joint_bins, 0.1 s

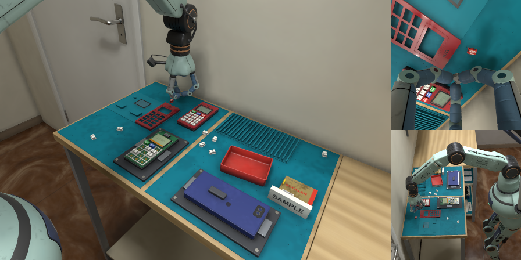R joints -8 55 70 0 49 4, 616 86 44, 1 1 -100, 100 7 1, 10, tips 0 -14 133, 12 7 133, -11 6 132. Torso joints 310. Base. Camera 34 -376 471, 66 44 -61, 58 -81 4

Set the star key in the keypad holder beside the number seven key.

128 118 149 126 118 146 0 128 129 127 127 127 127 129 128 127 128 128 128 128
